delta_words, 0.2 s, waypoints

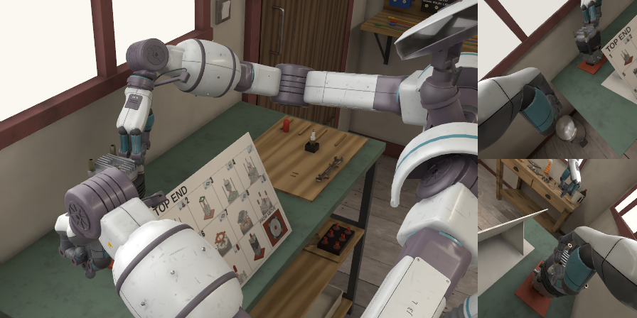R -221 786 1301, -1 100 -4, -30 -4 -95, 0, tips 24 44 132, 34 69 135, 9 53 88. L -246 753 853, 0 100 0, 67 0 -74, 0, tips 29 -55 100, 26 -61 154, 8 -55 93. Base. Camera 1038, 2 51 86, 100 -3 0

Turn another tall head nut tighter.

R right 1 up 1 tipaway 0t502516492i497485490m500500497 L right 0t500500500i500501500m500500500 B500500500
